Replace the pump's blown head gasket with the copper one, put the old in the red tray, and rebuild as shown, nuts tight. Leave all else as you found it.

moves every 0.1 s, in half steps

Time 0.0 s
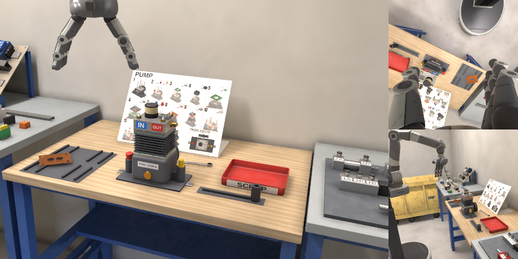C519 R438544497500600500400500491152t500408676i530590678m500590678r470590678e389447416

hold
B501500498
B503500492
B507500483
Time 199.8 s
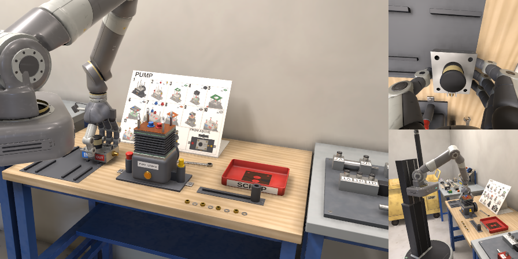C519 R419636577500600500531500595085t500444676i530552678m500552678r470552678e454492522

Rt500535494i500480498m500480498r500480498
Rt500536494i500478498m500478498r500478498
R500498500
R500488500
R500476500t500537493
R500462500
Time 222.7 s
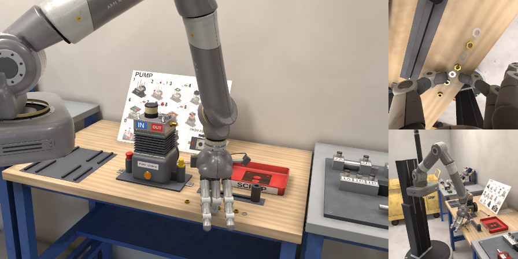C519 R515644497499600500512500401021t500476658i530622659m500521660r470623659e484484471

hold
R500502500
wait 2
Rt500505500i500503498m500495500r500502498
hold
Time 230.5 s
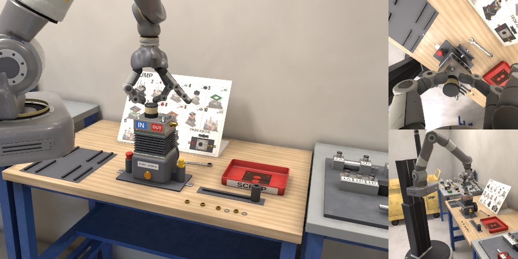C519 R466583551500600500594500535021t500477658i530624657m500521660r470621660e453456471

R543444458499526501500e471476457
R563472443499538501500r500505496e484484458
R572508436500542500500e500494470
R575530433500544500500r500503497
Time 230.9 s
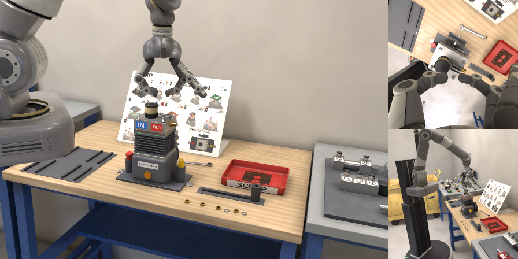C519 R478576539500600500600500509021t500477658i530624657m500521660r470624657e448452463

R573538432499544501500
R573540432499544499500
R572538433499544499500
R572538433499544499500
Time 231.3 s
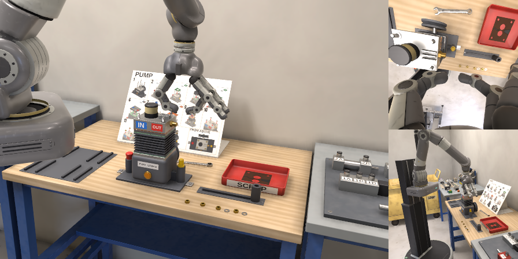C519 R494585524499600500597501475021t500477658i530624657m500521660r470625656e453454459

R575538433499544499500e533518482
R574538434501542499500
R572538433501542499500
R571542435499544499500
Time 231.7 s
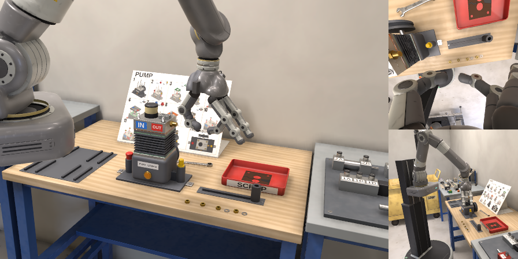C519 R510594509499600500583501444021t500477658i530624657m500521660r470625656e461458455

R568548438499546499500
R561562445499548499500
R550576454499550499500e551544501
R537590469500550497500e553548510
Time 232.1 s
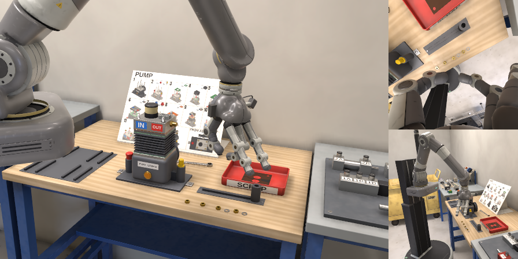C519 R524608496499600500556500417021t500477658i530624657m500521660r470625656e472467454

R522598479500548497500e549550523
R509596490500544497500e544550532
R501586499500538497500e537548534
R499570501500530497500e528540531
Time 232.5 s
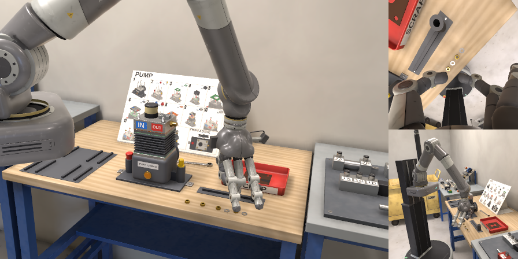C519 R527629493499600500525500403021t500477658i530624657m500521660r470625656e482478459

R499552501500520497500e518530525
R499532501499512499500i500501499
R499518501500508500500
R500512500
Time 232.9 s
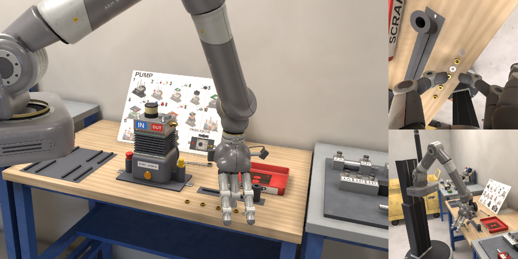C519 R527637493499600500513500401021t500477658i530625657m500521660r470625656e486484463

R500506500500502500500
hold
hold
R500500500
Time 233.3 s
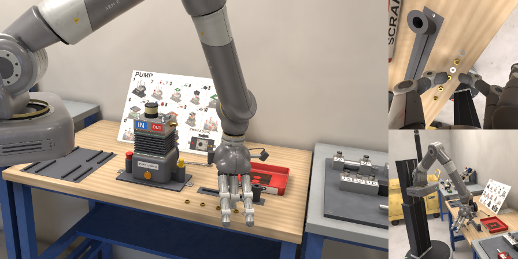C519 R527638493499600500512500401021t500477658i530625656m500521660r470625656e486484463

hold
hold
hold
R499516499
R499532499501500499500
